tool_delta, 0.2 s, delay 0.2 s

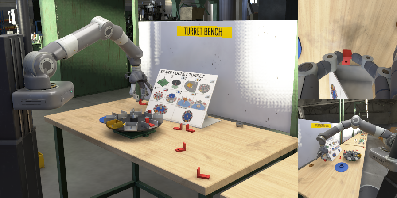R -71 503 2166, 8 100 -2, 66 -4 75, 16, tips 0 -21 175, 30 105 172, 0 18 177, -30 105 172. Base. Camera 1450, -1 23 97, 100 3 0

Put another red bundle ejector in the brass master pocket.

R528405476503499529485t500516493i500503498m500475489r500492504 B500500500
